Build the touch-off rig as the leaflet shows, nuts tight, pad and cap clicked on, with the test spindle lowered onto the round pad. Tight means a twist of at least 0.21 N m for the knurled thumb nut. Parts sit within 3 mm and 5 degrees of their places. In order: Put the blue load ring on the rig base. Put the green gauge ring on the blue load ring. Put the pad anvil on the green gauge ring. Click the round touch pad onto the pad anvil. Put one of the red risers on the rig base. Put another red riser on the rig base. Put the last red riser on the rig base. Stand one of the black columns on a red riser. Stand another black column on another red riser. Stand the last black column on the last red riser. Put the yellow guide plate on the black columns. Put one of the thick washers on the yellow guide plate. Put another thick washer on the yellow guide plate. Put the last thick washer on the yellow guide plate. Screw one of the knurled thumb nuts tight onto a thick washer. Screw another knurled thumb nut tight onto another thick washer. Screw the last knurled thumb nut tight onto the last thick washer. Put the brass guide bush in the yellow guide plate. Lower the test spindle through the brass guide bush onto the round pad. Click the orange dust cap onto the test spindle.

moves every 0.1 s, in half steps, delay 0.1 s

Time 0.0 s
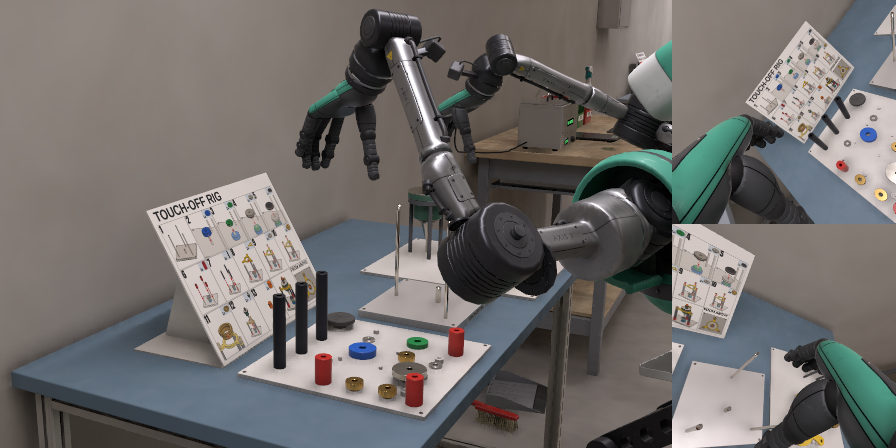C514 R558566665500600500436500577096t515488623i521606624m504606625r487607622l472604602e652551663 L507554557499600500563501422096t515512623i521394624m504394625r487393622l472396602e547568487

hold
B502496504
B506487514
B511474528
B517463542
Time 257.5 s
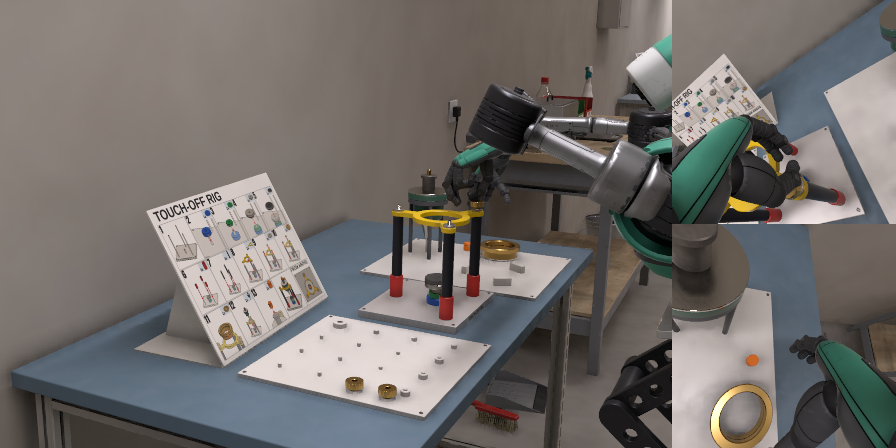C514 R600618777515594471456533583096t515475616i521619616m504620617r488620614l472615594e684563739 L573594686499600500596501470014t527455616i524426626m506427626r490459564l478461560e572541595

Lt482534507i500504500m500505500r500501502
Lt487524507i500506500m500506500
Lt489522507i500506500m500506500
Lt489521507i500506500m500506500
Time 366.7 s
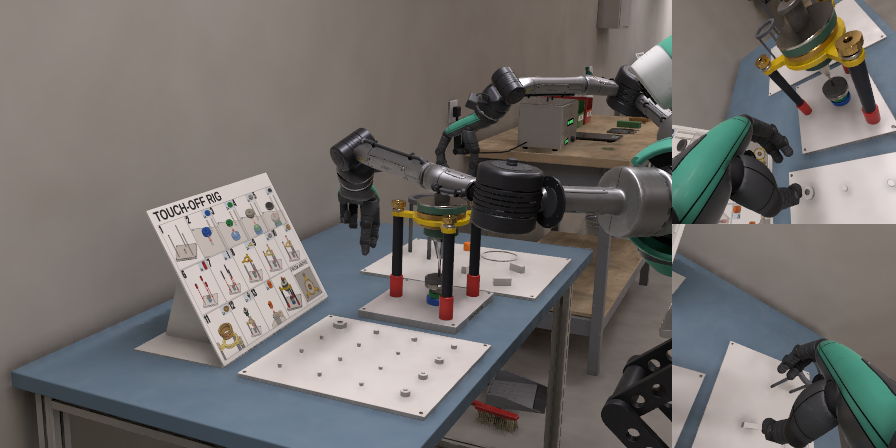C514 R571584719498600504427496568057t515511624i524583626m507583626r490540566l478539560e670542732 L518604635500600501485501401033t515477624i524429625m506429625r490460566l479461559e564564548

R531536606500496500500e555534520
R531536606499496501500
R529536604499496501500
R529540604499496499500
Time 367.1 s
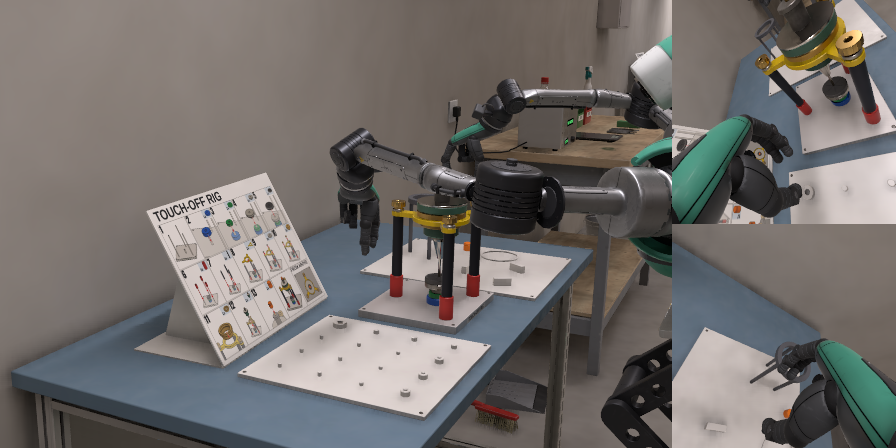C514 R577592741498600503425497566057t515511624i524583626m507582626r490540566l478539560e681550736 L518604635500600501485501401033t515477624i524429625m506429625r490460566l479461559e564564548

R529540604
R527548598499498499500
R524558593499496501500
R522574581499496501500
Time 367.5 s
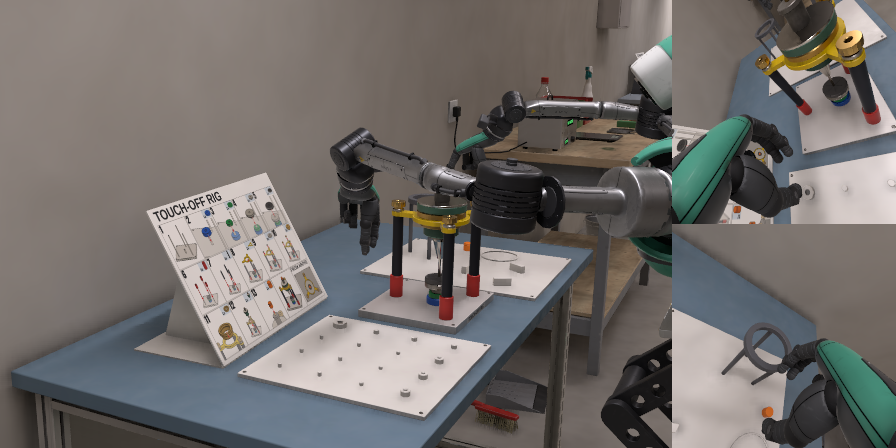C514 R583601762499600502423499564057t515511624i524583626m507582626r490540566l478539560e687556738 L518604635500600501485501401033t515477624i524429625m506429625r490460566l479461559e564564548

R519586567500496500500
R514592550500496500500e494516503
R510588534e491518503
R505568520499498501500e493518501
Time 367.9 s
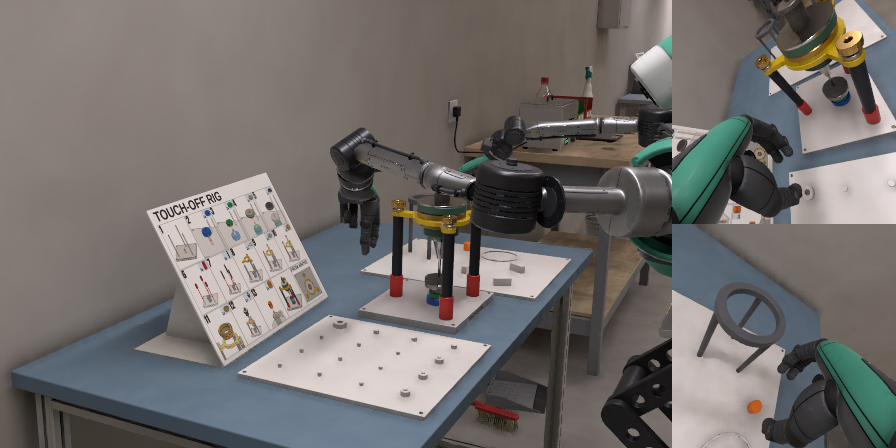C514 R587618777500600500421500561057t515511624i524583626m507582626r490540566l478539560e688561738 L518604635500600500485500401033t515477624i524429625m506429625r490460566l479461559e564564548

R505546511e491516503
R500518506e497502500
hold
hold
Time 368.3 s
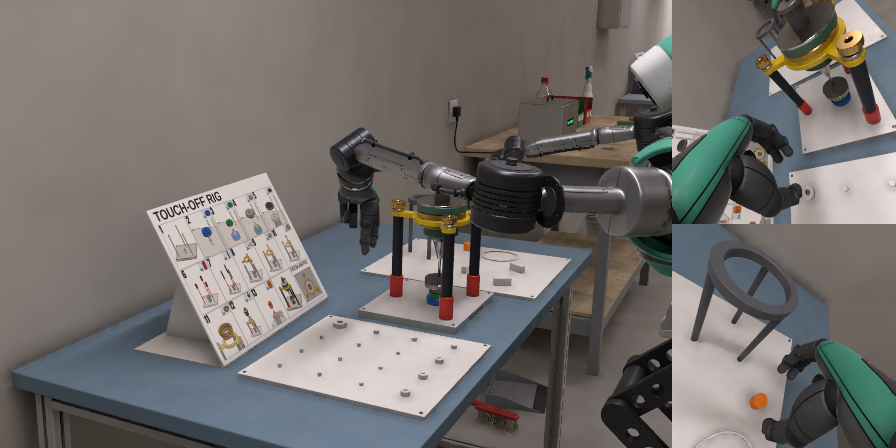C514 R588629780499600499421500561057t515511624i524583626m507582626r490540566l478539560e686564739 L518604635500600500485500401033t515477624i524429625m506429625r490460566l479461559e564564548

hold
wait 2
R500500500
R499502501
hold
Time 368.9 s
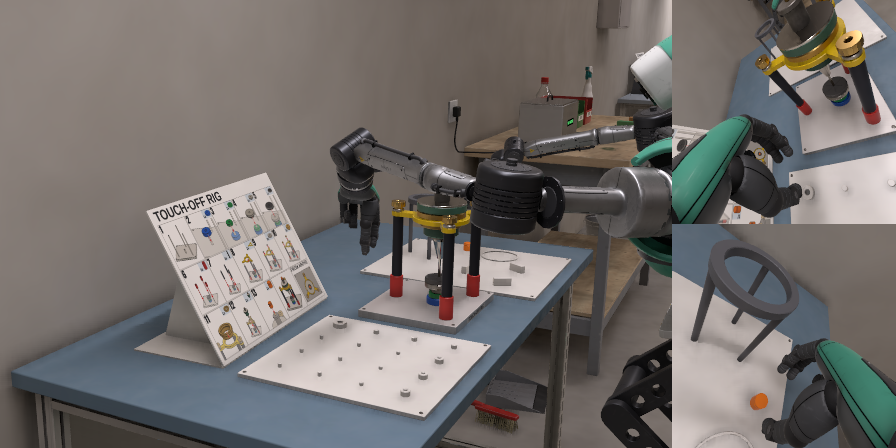C514 R587629780499600500421499561057t515511624i524583626m507582626r490540566l478539560e686564739 L518604635500600501485500401033t515477624i524429625m506429625r490460566l479461559e564564548

hold
hold
R499520499t500505500i500495500m500494500
R499542499500498497500
R500554500t500505500i500495500m500495500
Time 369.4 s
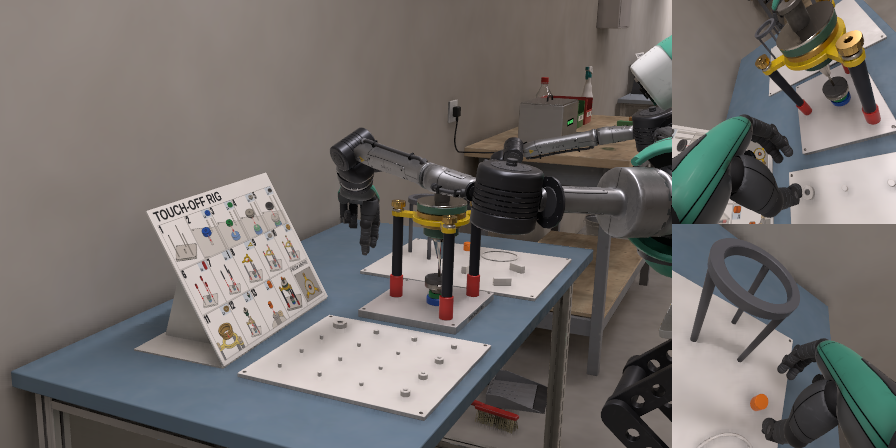C514 R587630780499600500421499561055t515512624i524582626m507581626r490540566l478539560e685564739 L518604635500600501485500401033t515477624i524429625m506429625r490460566l479461559e564564548

R500548503500500500500t500501500i500499500
R500540500t500509499i499495499m499495498r500500499l501501499
R501530499t500501500i500498500m500499500r500499500l501500500
R501516499t500505499i500496499m500497499r500499500
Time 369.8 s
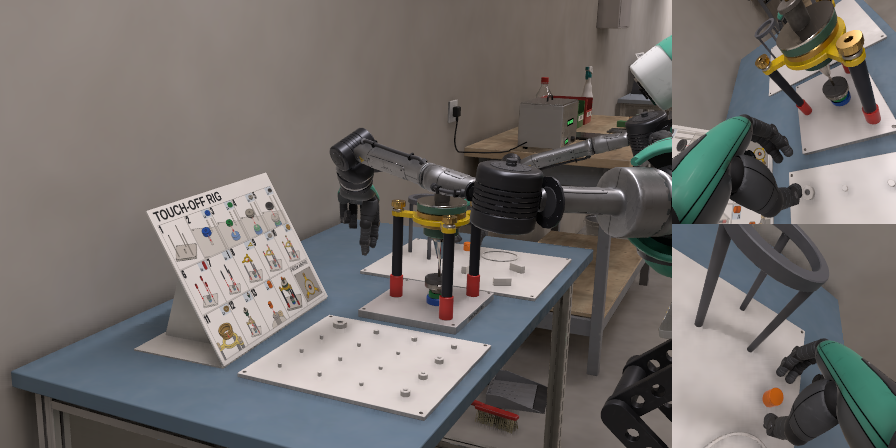C514 R587641780500600499420500560044t515517624i524577625m507575625r490540566l479539560e683567739 L518604635500600500485500401033t515477624i524429625m506429625r490460566l479461559e564564548

Rt500498500i500501500m500502500r500500501
Rm500502500
hold
Rt500502501i500498501m500498501
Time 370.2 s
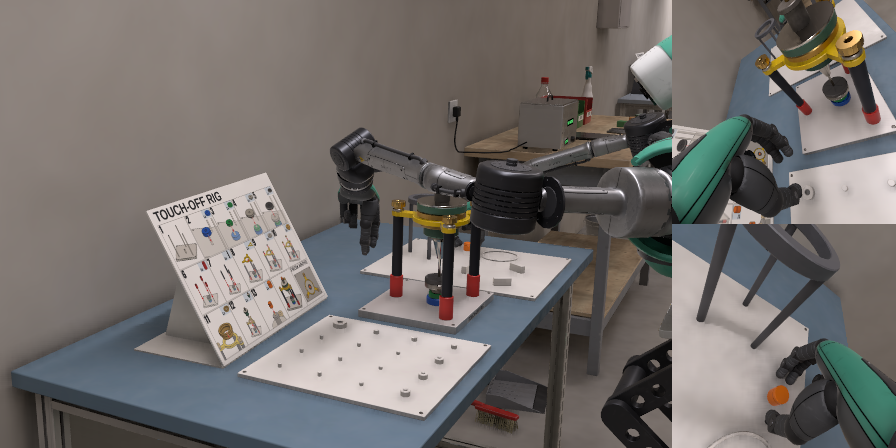C514 R587643780500600500420500560041t515519624i524575625m506575625r490540566l479539560e682568739 L518604635500600501485500401033t515477624i524429625m506429625r490460566l479461559e564564548

R501500501t500504500i500496500m500496500
Ri500495500m500495500
Rt500504500i500494500m500495500
Rt500503500i500495500m500495500
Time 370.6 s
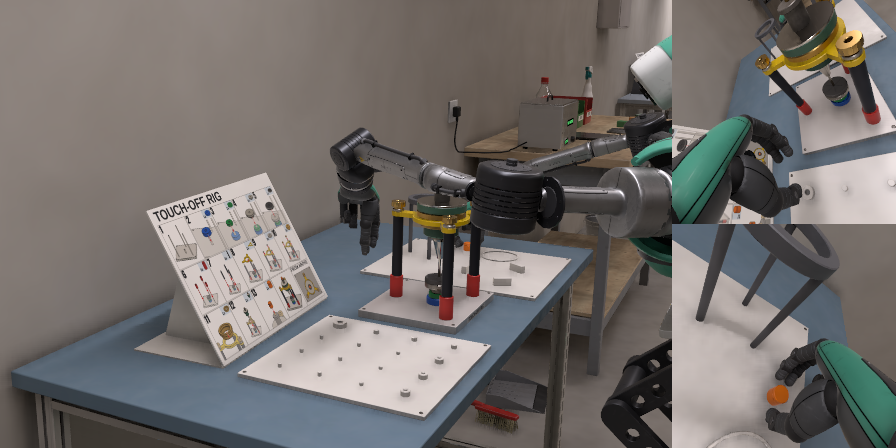C514 R587643781500600500420500560034t515522624i523571625m506571625r490540566l479539560e682568739 L518604635500600501485500401033t515477624i524429625m506429625r490460566l479461559e564564548

Rt500503500i500495500m500495500
Rt500503500i500494500m500495500
Rt500503500i500495500m500495500
Rt500504500i500494500m500495500
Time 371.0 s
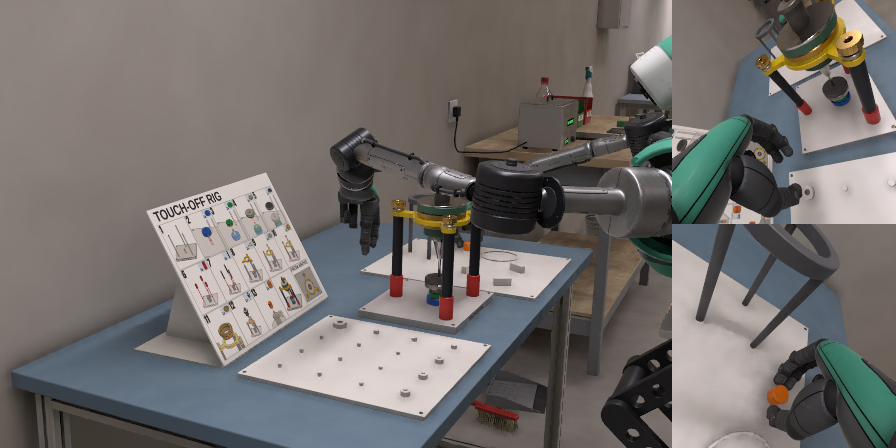C514 R587643781500600500420500560024t515526624i524564626m506565625r490540566l479539560e682568739 L518604635500600501485500401033t515477624i524429625m506429625r490460566l479461559e564564548

Rt500504500i500494500m500495500
Rt500504500i500494500m500495500
Rt500499500i500499499m500495500
Rt500502500i500497499m500499500
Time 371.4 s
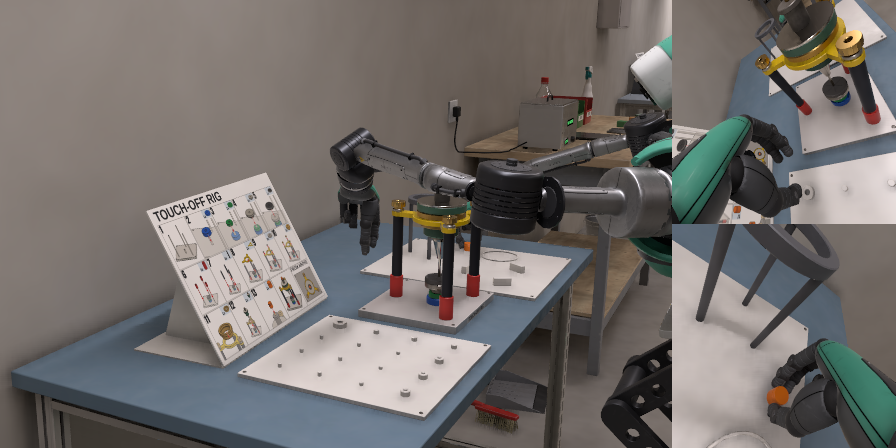C514 R587643781500600500420500560017t515528625i524560626m506560626r490540566l479539560e682568739 L518604635500600501485500401033t515477624i524429625m506429625r490460566l479461559e564564548

Rt500509498i499495498m500497498r500500499l500500499
Rt501517496i499492498m500495497r500500497l500500497
Rt501515496
Rt502515496r500500497l501500497
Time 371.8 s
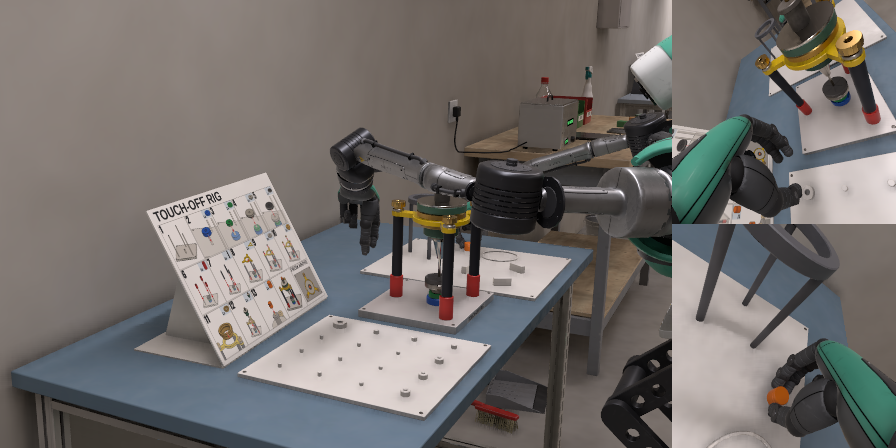C514 R587643781500600500420500560014t515529624i524558626m507559625r490540564l479539558e682568739 L518604635500600501485500401033t515477624i524429625m506429625r490460566l479461559e564564548

Rt502514496m499494497r500500497l501501497
Ri498492497r500500497
Rr500500497l500500498
Rr500500497l500500498
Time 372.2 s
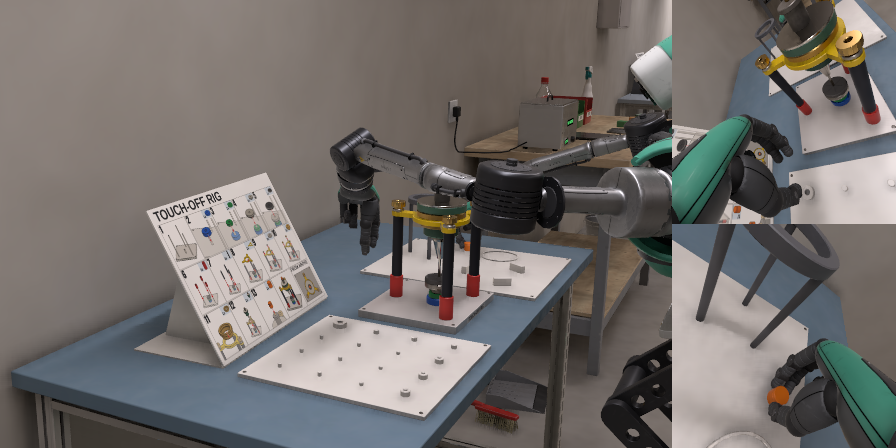C514 R587643780500600500420500560014t515529624i525558626m506559625r490540561l479540555e682568739 L518604635500600501485500401033t515477624i524429625m506429625r490460566l479461559e564564548

hold
hold
R500470497m500494498r500501498l500501498
R497438494
R496408487500498500500t502515496
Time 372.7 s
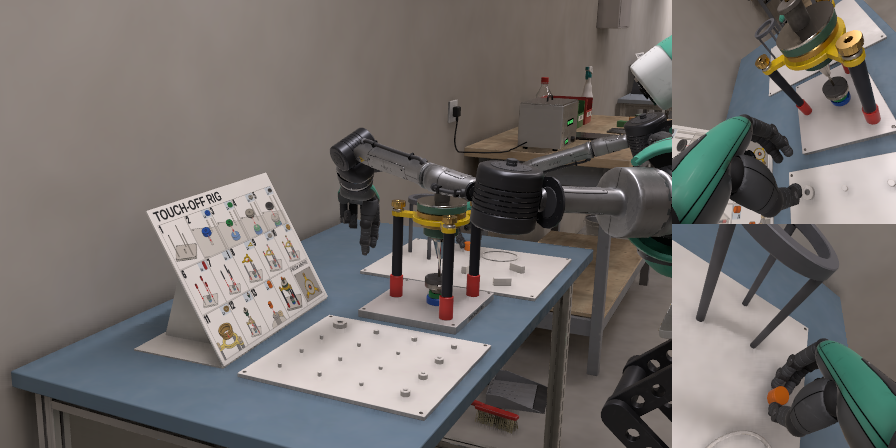C514 R587643780500600499420500560014t515529624i524558625m506559625r490540558l479540553e683567739 L518604635500600501485500401033t515477624i524429625m506429625r490460566l479461559e564564548

R495396477r499501499l500501499
R492390469t502516495m499493497e514468498
R488392461500498500500t503518494i498491497m499492496r499502499e509466497
R486400447t503520494i498490497m500491496
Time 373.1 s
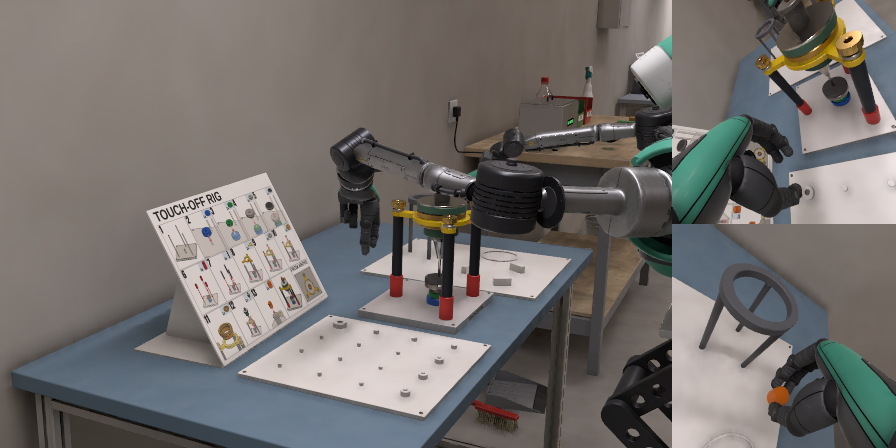C514 R586621776500600500420500560014t515529624i524558626m506559625r490541556l478541551e687562739 L518604635500600500485500401033t515477624i524429625m506429625r490460566l479461559e564564548

R484414433499498499500t503519494
R477426417i497489496
R473440407500498500500t502519494
R472450400501496499500
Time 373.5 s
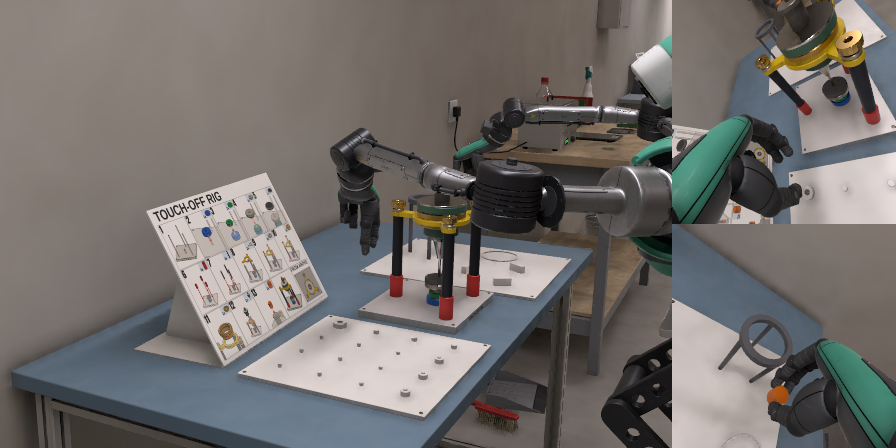C514 R582603763500600500419500559014t516530624i524558626m507559625r490543556l478541551e687557738 L518604635500600500485500401033t515477624i524429625m506429625r490460566l479461559e564563548

R472456397e471468492
R471458396499498499500e468462489
R472458397
R472458397499498499500
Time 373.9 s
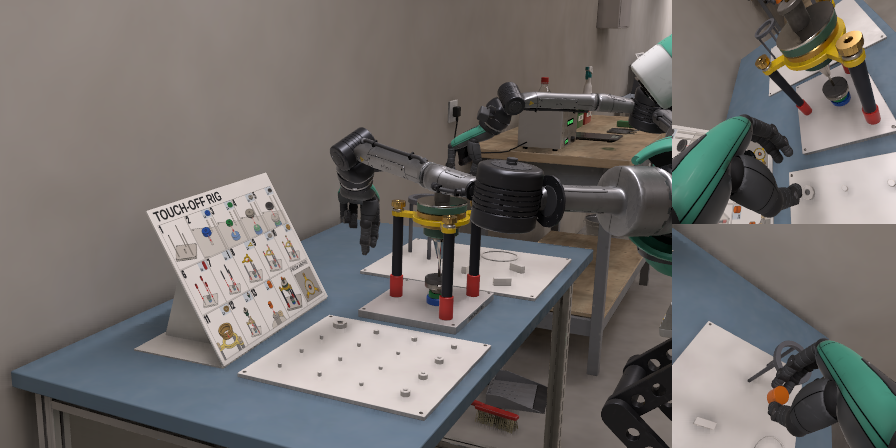C514 R576593742500600501418500557014t516530624i524558626m507559625r490543556l478541551e682550736 L518604635500600500485500401033t515477624i524429625m506429625r490460566l479461559e564563548

R471456396
R472458397500498500500
R473458396
R472458397500498500500e449460469
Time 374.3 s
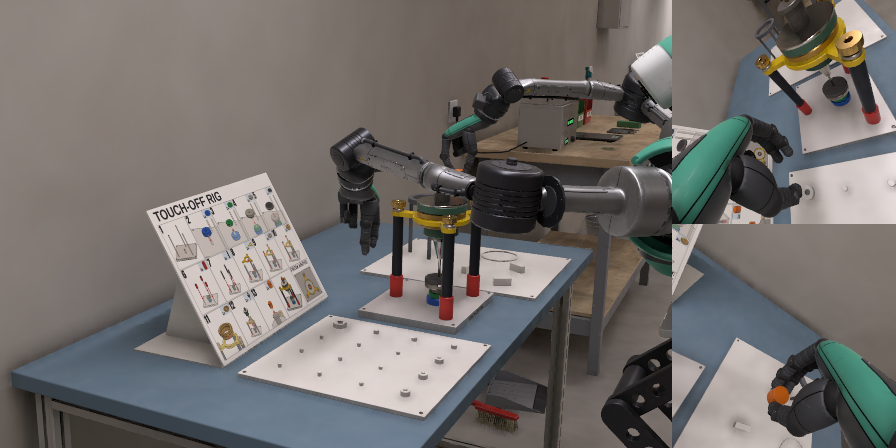C514 R571584721501600501417500556014t516530624i524558626m507559625r490543556l478541551e672544733 L518604635500600500485500401033t515477624i524429625m506429625r490460566l479461559e564563548

R472458397500496500500e445458462
R472456397e447460459
R473456396e445462453
R472458397499498501500e444466449
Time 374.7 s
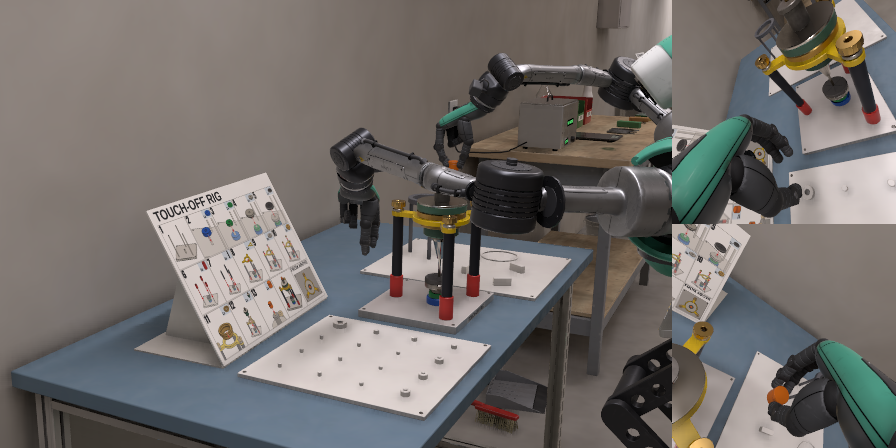C514 R565576699501600501416500555014t516530624i524558626m507559625r490543556l478541551e661535725 L518604635500600500485500401033t515477624i524429625m506429625r490460566l479461559e564564548

R472460397e444468443
R473466402499498499500e448472442
R477476412500498500500
R485502443500498500500
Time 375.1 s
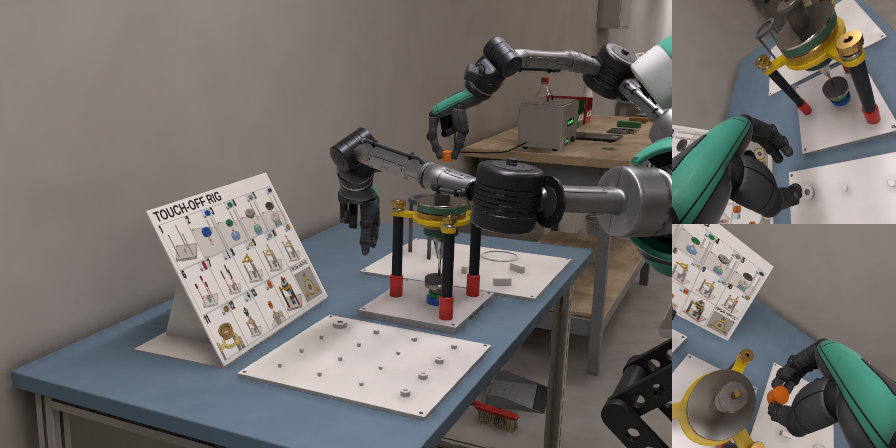C514 R559568681500600501416500554014t516530624i524558626m507559625r490543556l478541551e649528714 L518604635500600500485500401033t515477624i524429625m506429625r490460566l479461559e564564548

R492522474
R499522496
hold
hold
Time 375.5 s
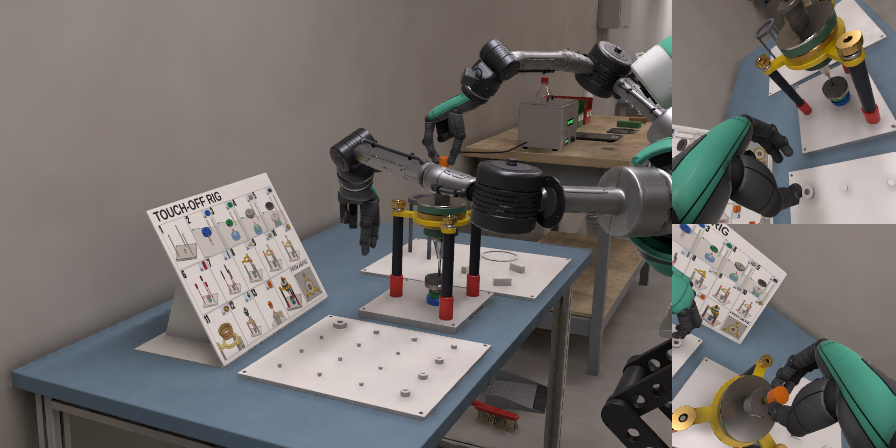C514 R556570670501600501416500553014t516530624i524558626m507559625r490543556l478541551e644528710 L518604635500600501485500401033t515477624i524429625m506429625r490460566l479461559e564564548

hold
hold
R500504500
R500510500
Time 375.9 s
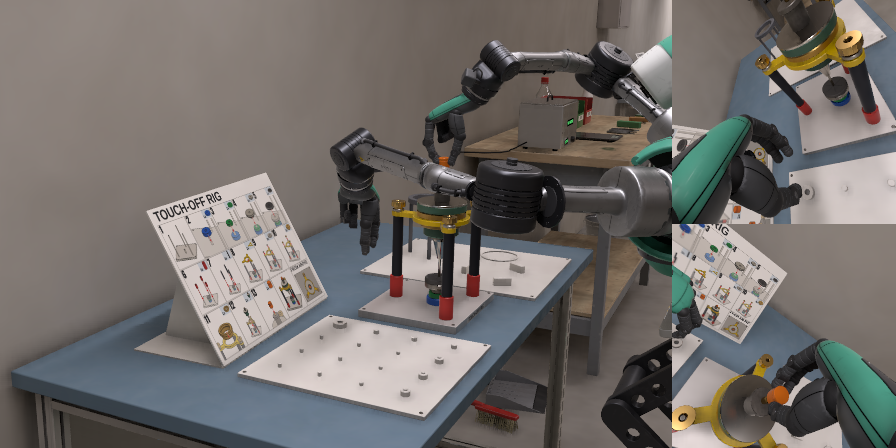C514 R556570670501600501415500553014t516530624i524558626m507559625r490543556l478541551e645528710 L518604635500600501485501401033t515477624i524429625m506429625r490460566l479461559e564564548

R500512500
R500510500
R500510500
R500510500
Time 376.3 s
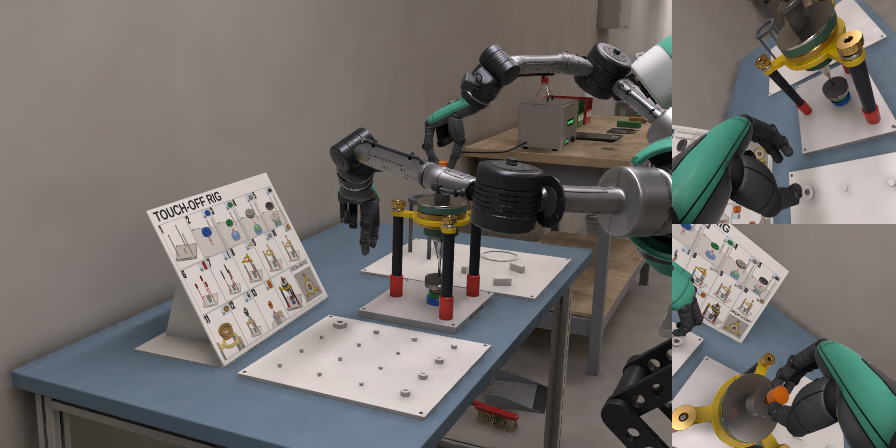C514 R556572670501600501415500553014t516530624i524558626m507559625r490543556l478541551e644529710 L518604635500600501485500401033t515477624i524429625m506429625r490460566l479461559e564564548

R500512500
R500512500
R501512499
R501512499
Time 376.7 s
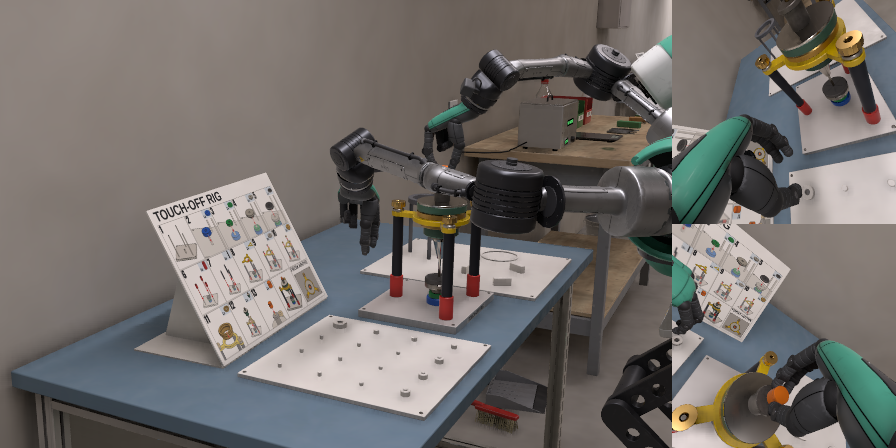C514 R556574670501600501415500553014t516530624i524558626m507559625r490543556l478541551e644530711 L518604635500600501485500401033t515477624i524429625m506429625r490460566l479461559e564564548

R501510499
R500506500
Rt501513496i499492497m499494497
hold
